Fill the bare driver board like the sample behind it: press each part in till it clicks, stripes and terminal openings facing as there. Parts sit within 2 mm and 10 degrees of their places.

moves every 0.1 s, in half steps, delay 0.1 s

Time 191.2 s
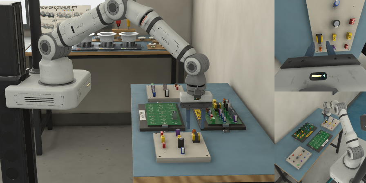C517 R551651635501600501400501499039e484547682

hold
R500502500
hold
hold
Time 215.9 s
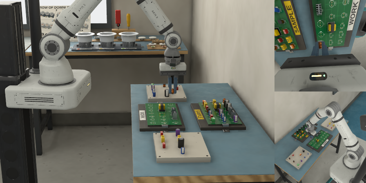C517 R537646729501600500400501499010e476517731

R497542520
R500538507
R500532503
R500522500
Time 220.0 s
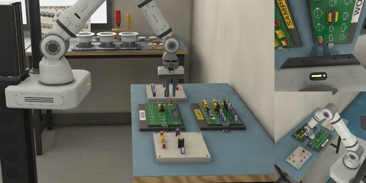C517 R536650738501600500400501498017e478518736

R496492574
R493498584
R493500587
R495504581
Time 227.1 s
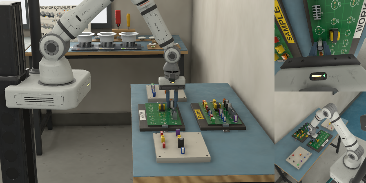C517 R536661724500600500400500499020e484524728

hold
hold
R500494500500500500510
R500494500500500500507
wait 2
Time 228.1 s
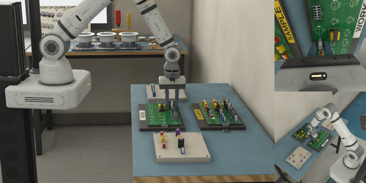C517 R536660724500600500400500499027e484524728

R500466503
R501454508
R503454522
R505466544
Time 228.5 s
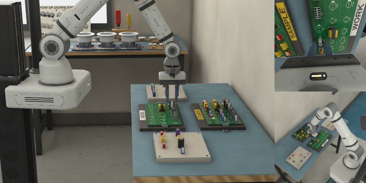C517 R536653724500600500400500499027e480520728

R509482566
R512492585
R515498598
R515500605
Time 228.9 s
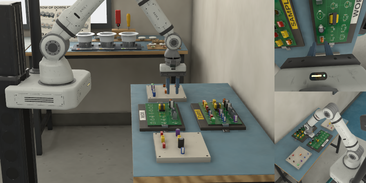C517 R538648737500600500400500499027e478518735

R516500606
R516500606
R515500608
R515500608
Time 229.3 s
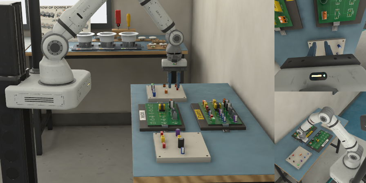C517 R542649762500600500400500499027e480522750

R516500606
R515500605
R515500605
R515500605
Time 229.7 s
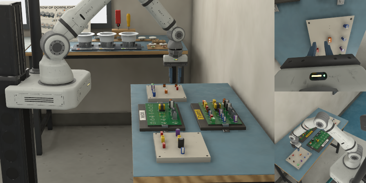C517 R545649785500600500400500498027e482527762

R515504595
R511510580
R507516558
R506518536
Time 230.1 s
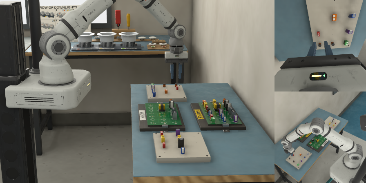C517 R547650802500600500400500498027e483532769

R503514517
R501508506
hold
hold
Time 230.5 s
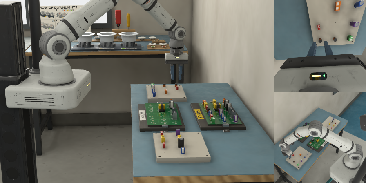C517 R548653807500600500400500498027e484536772

R500500500
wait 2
R500512500
R500526500
R500536500
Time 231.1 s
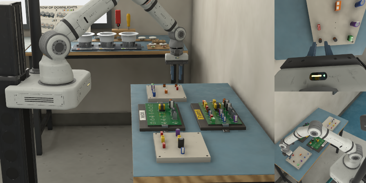C517 R548654807500600500400500498027e484536772

R500536500
R500528500
R500516500
hold
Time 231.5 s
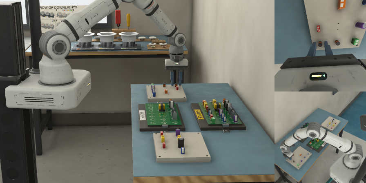C517 R548661807500600500400500498027e487540774

hold
R500500500500500500473
hold
hold
hold
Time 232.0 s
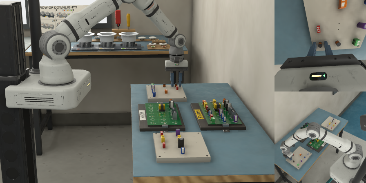C517 R548662807500600500400500498027e487541774

hold
hold
hold
hold
R500484500
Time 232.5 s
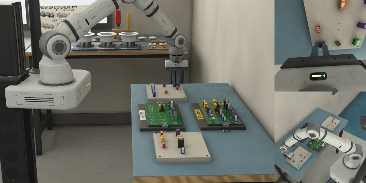C517 R548662807500600500400500498013e487541774

R498468499
R498450496
R497440490
R495442476
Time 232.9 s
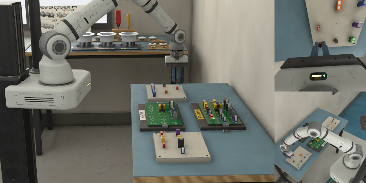C517 R548652806500600500400500498013e484535772

R489454457
R484474434
R481490414
R478498402
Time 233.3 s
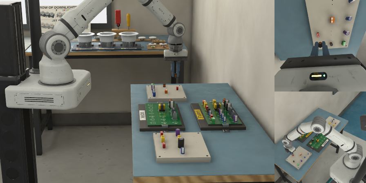C517 R545646796500600500400500498013e481529767

R476500398
R475500395
R475500395
R475500395
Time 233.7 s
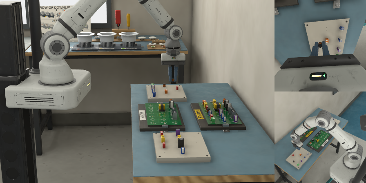C517 R540646774500600501400500498013e479522756

R475500395
R475498395
R475498395
R475498395
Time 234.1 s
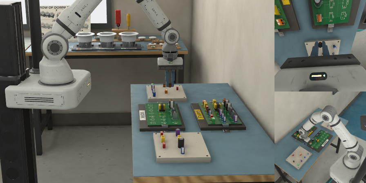C517 R535646749500600501400500498013e475516741

R475500395
R475500395
R475500395
R476500398
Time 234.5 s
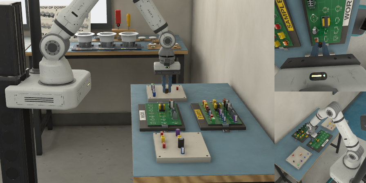C517 R530646727500600501400500498013e473514730

R476502403
R480512419
R486524438
R491536461
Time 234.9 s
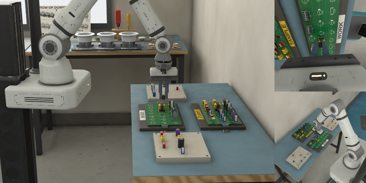C517 R526648711500600501400500499013e472514722

R495542479
R499538492
R500532500
R500522503
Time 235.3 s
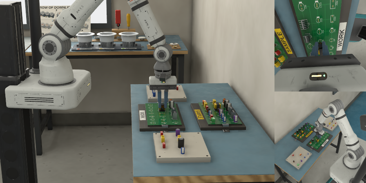C517 R525656707500600500400500499013e476518718

R499512502
R500504500
hold
hold
R500500500
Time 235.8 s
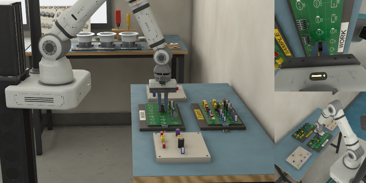C517 R525659707500600500400500499013e478520718

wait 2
R500502500
R498506499
R498510499
R500514500
hold
